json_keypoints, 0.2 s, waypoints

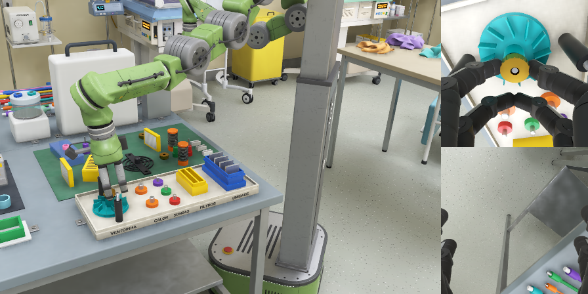R 443 -193 117, 0 0 -100, 1 100 0, 126, tips 18 -74 147, 18 74 147, -18 74 147, -18 -74 147. L 255 738 66, -11 -8 -99, 58 -81 0, 20, tips 18 18 147, 18 -18 147, -18 -5 142, -18 6 142. Base. Camera -283 1585 650, 28 -86 -43, -95 -32 3
{"right": {"points": [443.1, -193.3, 237.5, 442.1, -266.4, 117.5, 443.3, -120.3, 117.4], "thumb": [18.4, -73.8, 146.7], "index": [18.4, 73.6, 146.7], "middle": [-18.4, 73.6, 146.7], "ring": [-18.4, -73.6, 146.7]}, "left": {"points": [268.2, 748.0, 185.1, 266.7, 721.9, 66.3, 243.2, 754.5, 66.2], "thumb": [18.5, 17.9, 146.6], "index": [18.4, -18.3, 146.6], "middle": [-18.4, -5.4, 142.1], "ring": [-18.4, 5.7, 142.1]}, "base": [0.0, 0.0, 0.000]}

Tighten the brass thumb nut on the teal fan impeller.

{"right": {"points": [443.1, -193.6, 237.4, 442.1, -266.6, 117.4, 443.3, -120.5, 117.5]}, "left": {"points": [268.1, 747.6, 184.9, 262.6, 727.0, 66.0, 247.2, 747.7, 66.0], "thumb": [18.4, 12.9, 144.6], "index": [18.4, -11.3, 144.6], "middle": [-18.4, -2.4, 141.1], "ring": [-18.4, 2.7, 141.1]}, "base": [0.0, 0.1, 0.000]}
